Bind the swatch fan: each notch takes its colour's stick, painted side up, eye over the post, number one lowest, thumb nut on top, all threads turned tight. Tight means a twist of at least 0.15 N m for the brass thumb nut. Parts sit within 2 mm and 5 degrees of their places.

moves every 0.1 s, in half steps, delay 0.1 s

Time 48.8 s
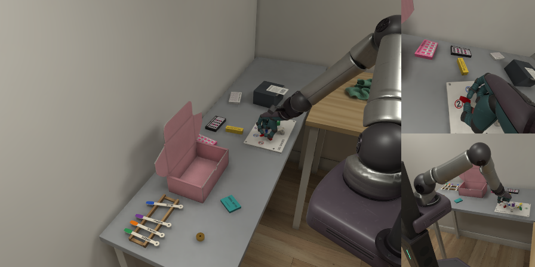C536 R555698514479597488452500588003t517533607i519557608m507545563r489543556l478542551e630581467

hold
hold
R500504498
R500510498500500502500
R500514498
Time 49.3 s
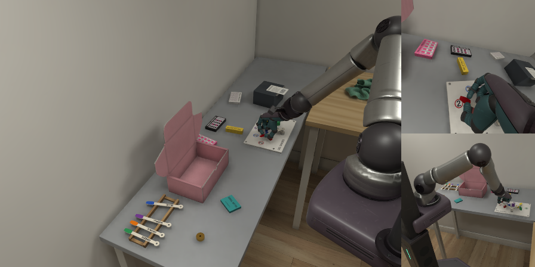C536 R556698514479597488452500588003t517533607i519557608m507545563r489543556l478542551e630581467

R500516498
R500514500e516526507
R502514498
R502512498
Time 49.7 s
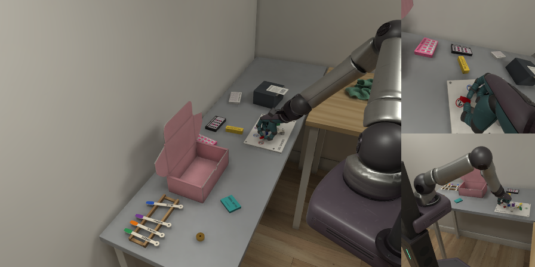C536 R555701514478597488452500588003t517533607i519557608m507545563r489543556l478542551e632585468

R502508498
hold
hold
hold
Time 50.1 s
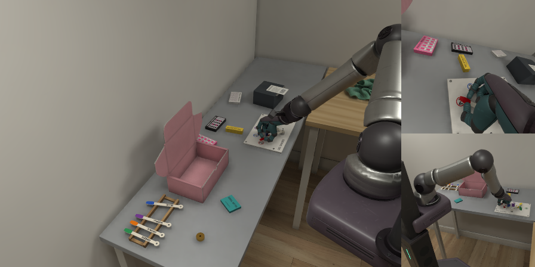C536 R556703514478597488452500588003t517533607i519557608m507545563r489543556l478542551e634587469

Rt501504498i500496498
Rt500501499i500499499e506506499
Rt500499500i500501500
Rt500496500i500503500
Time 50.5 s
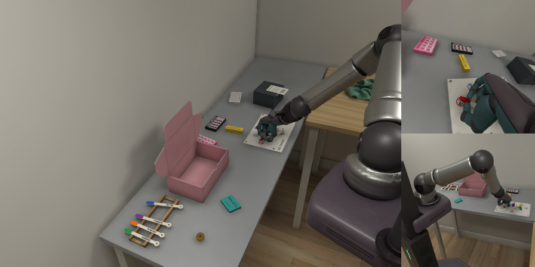C536 R556703514478597488452500588003t518533607i518558608m507545563r489543556l478542551e634587469

Rt500495500i500505500
Rt500497500i500506500m500499504r500499502l500499501
Ri499504500m500498507r500498506l501498505
Rt500501500m500499509r500499504l500498503
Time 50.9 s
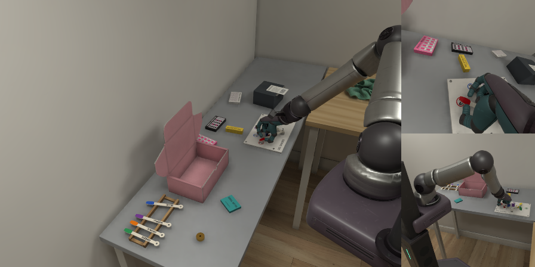C536 R555703514478597488452500588010t518529607i518563608m507544565r490542557l478542552e634588469

Rr501497504l501498505
Rm500501505r501498504l500500503
hold
R499488496r500500502l500500502
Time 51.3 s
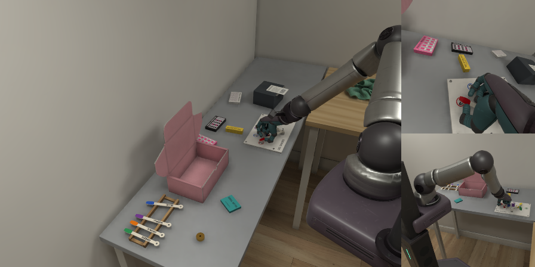C536 R555703514478597488452500588009t518530607i518564608m507544573r491539563l478540557e634588469

R497474494r499501502l501499502
R486452480502504500500
R470434463502508500500
R447424437502512498500
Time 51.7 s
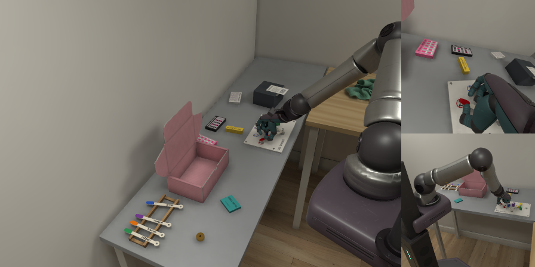C536 R554699513478597489453499588009t518530607i518564608m507544574r490540565l479539559e634585468

R428420412503516495500r500500501
R410430391503518493500
R399442377505520493500
R394456372505520493500e407476514
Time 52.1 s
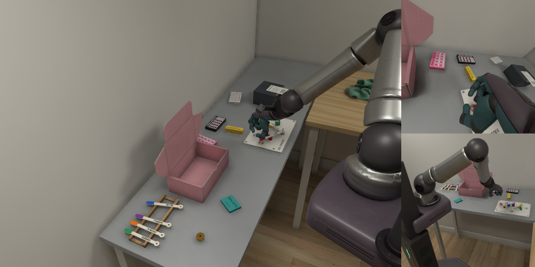C536 R541686498480598493462499593009t518530607i518564608m507544574r490540566l479539559e627575465

R391466368505520493500e376474514
R391474366505520493500e352480514
R389478367504518491500e339490509
R389482367504518491500e332504504
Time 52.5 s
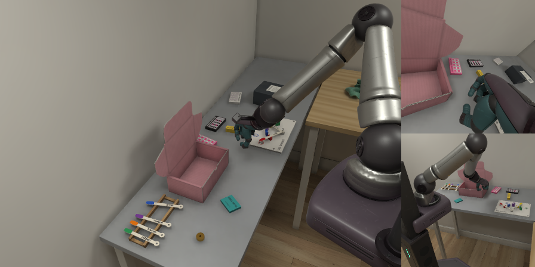C536 R526682480482598497472498596009t518530607i518564608m507544574r490540566l479539559e612572467

R387486369504518491500e326516497
R387490369504520491500e320526484
R387492367504520491500e319534472
R385494367504520489500e321540457
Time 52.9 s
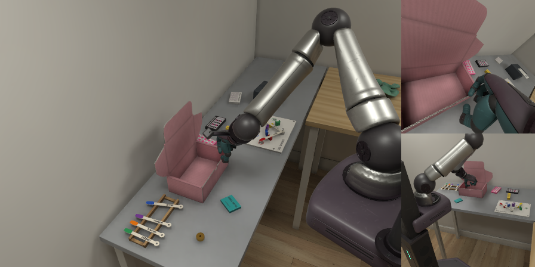C536 R508680460487599501482497598009t518530607i518564608m507544574r490540566l479539559e586573467

R385496367504518489500e326546444
R383500370504518489500e332552430
R382502374504518489500e342558418
R377504377502520491500e352562406
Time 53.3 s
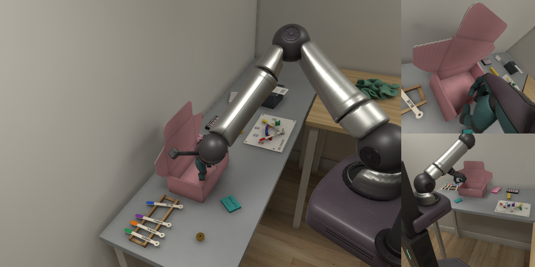C536 R490679440493600504492495600009t518530607i518564608m507544574r490540566l479539559e558580460

R374508384502520491500e362568396
R372514398502520491500e375572390
R376520416502518491500e391578391
R384530447500516492500
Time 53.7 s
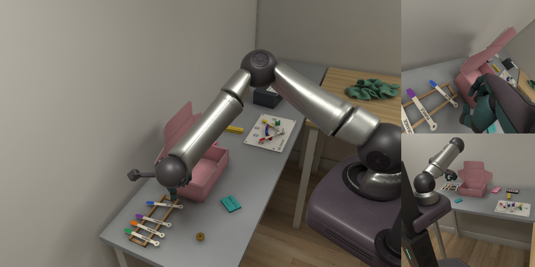C536 R467681421500600506504494600009t518530607i518564608m507544574r490540566l479539559e531593440

R396540477501514494500
R413554515501512496500
R431566544502510498500
R454572568
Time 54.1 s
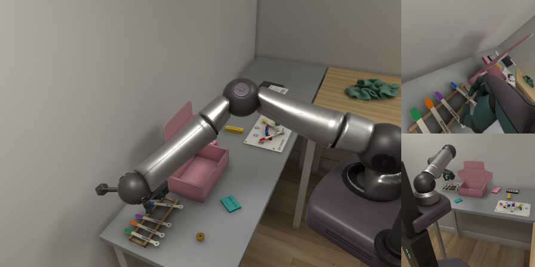C536 R453688419504600506510493599009t518530607i518564608m507544574r490540566l479539559e523602430

R474572578500504500500e495562505
R493558569
R502540553500502502500
R504522530
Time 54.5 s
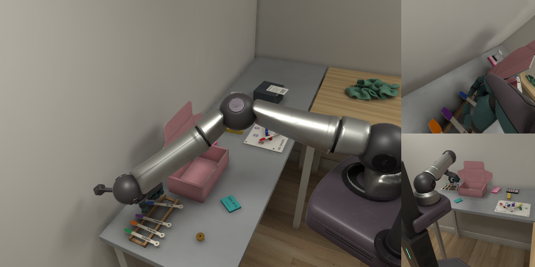C536 R449699431505600506512493599009t518530607i518564608m507544574r490540566l479539559e521613429

R505510513
hold
hold
hold
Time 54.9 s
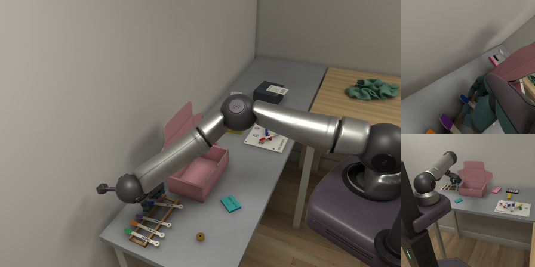C536 R449701433504600506513493599009t518530607i518564608m507544574r490540566l479539559e521614430

hold
hold
R504496501
R505496503
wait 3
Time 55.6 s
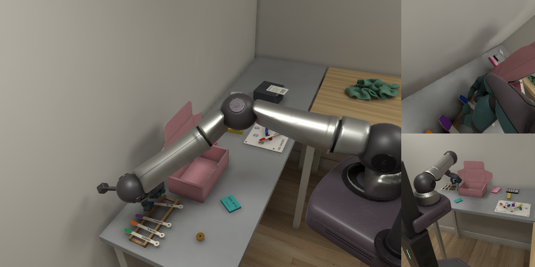C536 R449701433504600506513493599009t518530607i518564608m507544574r490540566l479539559e522613430

hold
R505502503
R505506507
R508510511
R508512511
R505512507
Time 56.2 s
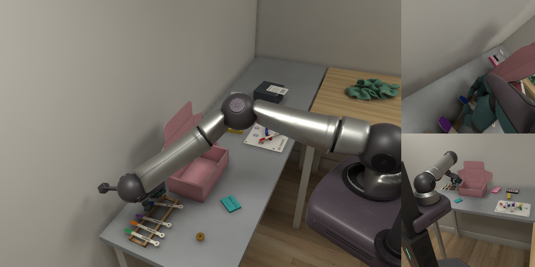C536 R450702434504600506513493599009t518530607i518564608m507544574r490540566l479539559e522614431

R505510503
R502508502
R502508500
R502506500
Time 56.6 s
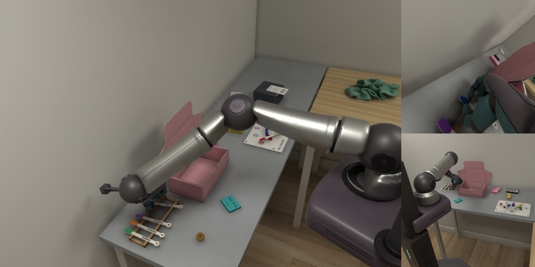C536 R450704435504600506513493599009t518530607i518564608m507544574r490540566l479539559e522615431

R502504500
hold
hold
R504500499
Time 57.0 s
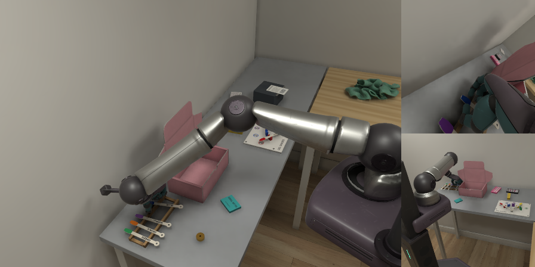C536 R450705435504600506513493599009t518530607i518564608m507544574r490540566l479539559e522615431

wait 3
R502498502500502498500t500505500i501495500
hold
Ri501495500
R502498500500500500500i501495500
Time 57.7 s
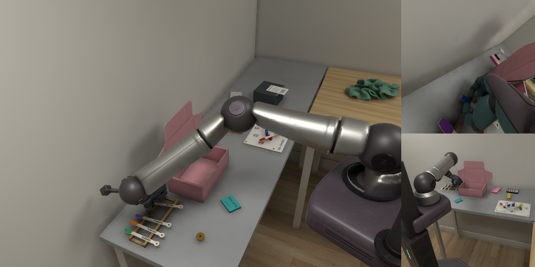C536 R450705435505600506513493599004t518533607i518561608m507544574r490540566l479539559e522616431

Ri500495500
Rt500499499i500498499r500500499
Rt500502497i500497497m500500497r500500497l500500498
R504496499t501503497l501500497
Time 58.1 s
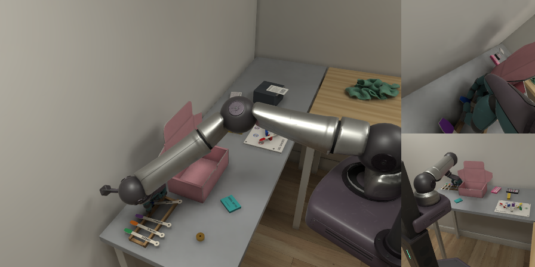C536 R450705435505600506513493599003t517533607i518557608m507544574r490540566l479539559e522616431

R502490498t501506498i501495498m500500497r500500497
R501482496m500500497r500500497l501501497
R496470489t500505498m500500497r500500497
R492462479m500500497r500500497l500500498
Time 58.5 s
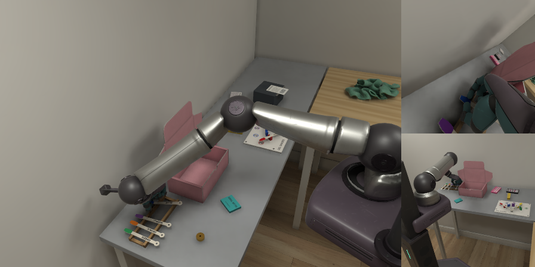C536 R450704435505600506513493599002t518533607i519558608m507544570r490540562l479539556e522615431

R492464477m500500497r500501497l500500498e493494487
R492470479
Rm500500497r500501497l500501498
hold
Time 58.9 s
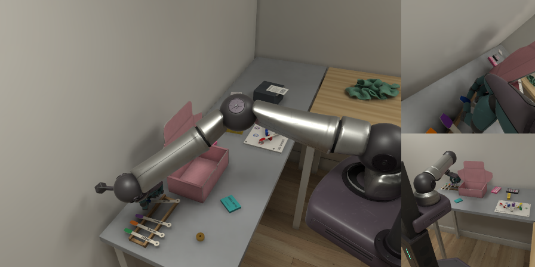C536 R449699432505600506513493599002t518533607i519557608m507544567r490540559l479540554e521613429

R502494498m500500497r500501498l500501498
hold
hold
Rm500501499r500502499l500501499
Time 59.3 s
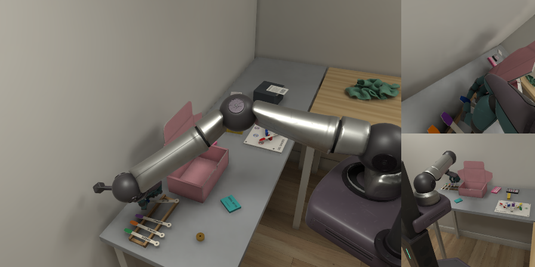C536 R448698431505600506513493599002t518533607i519557608m507544564r490541557l478541551e521613429

R502496498
R502490491
R502480479
R508462458500502500500
R517444440500504502500
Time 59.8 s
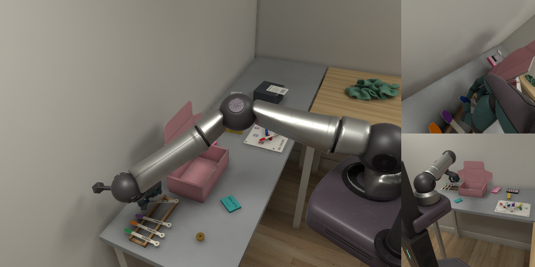C536 R448696429505600506513493599003t518533607i519557608m507545563r490543556l478542551e521612428

R534430434500504502500
R554428441500504502500e514442511
R577434465498504502500e530438539
R595444494499502504500e545436563
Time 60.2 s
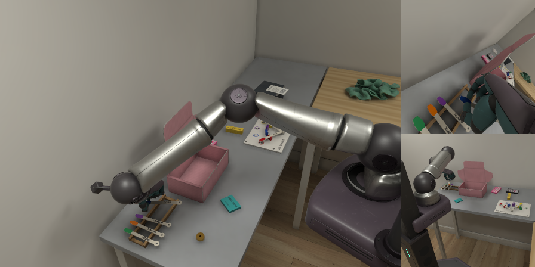C536 R453686419504600507515493599003t518533607i519557608m507545563r490543556l478542551e521605427

R614456531499500504500e566432587
R627466565499498506500e585430602
R630476593499496506500e602432609
R630482614497494507500e616436608
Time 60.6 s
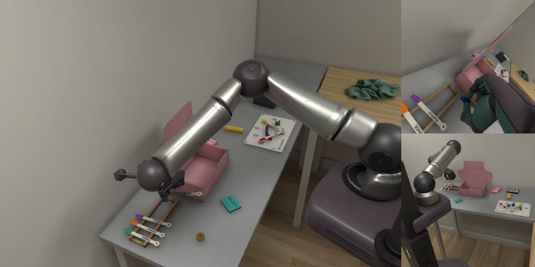C536 R470680424501600506515494599003t518533607i519557608m507545563r490543556l478542551e530594439

R626488624497494505500e625442600
R621492630497494505500e633446590
R617496632499494506500e637452579
R615498635499494506500e643456568
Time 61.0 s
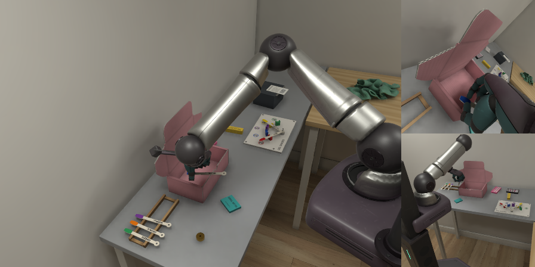C536 R491678446496600505512496599003t518533607i519557608m507545563r490543556l478542551e555583459

R615502635499492506500e648460559
R614502637497492507500e651464546
R614504637499492506500e652468536
R614504637499494506500e650474526
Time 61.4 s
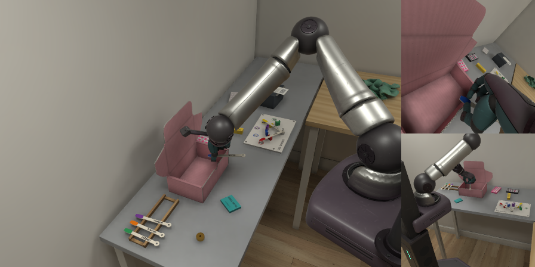C536 R506678465493600503508497600003t518533607i519557608m507545563r490543556l478542551e572578466

R612506637499494506500e646480517
R610508638497494507500e642484507
R610510638499492506500e635490501
R610512638499492506500e626498496
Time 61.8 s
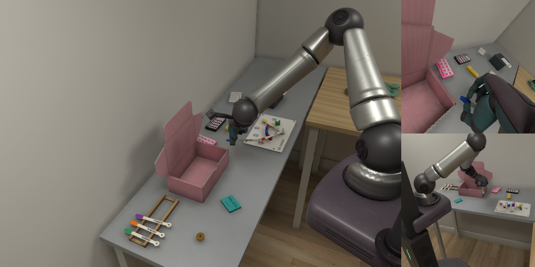C536 R523680487490599502505499600003t518533607i519557608m507545563r490543556l478542551e595574469

R610516638499492506500e615506494
R610522636499492506500e603516494
R604528629499494506500e589524497
R596536620499494504500e572534502
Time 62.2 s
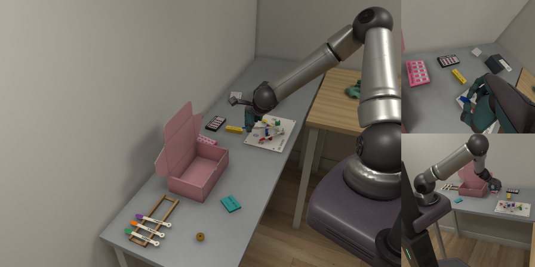C536 R541683511486599500500500600003t518533607i519557608m507545563r490543556l478542551e617575468

R580548599
R561556574500496502500
R539556545
R521546524
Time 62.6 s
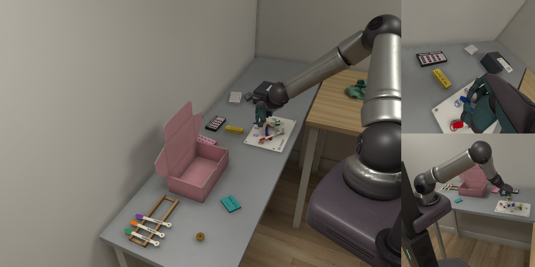C536 R551690524485599499498500600003t518533607i519557608m507545563r490543556l478542551e624580469

R510530510
R502516502
hold
hold
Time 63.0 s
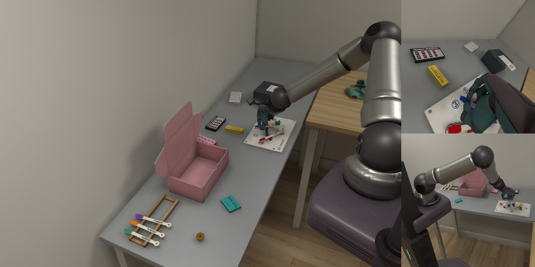C536 R553695526485599500497500600003t518533607i519557608m507545563r490543556l478542551e625585471

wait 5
R499498496
hold
hold
R500498498
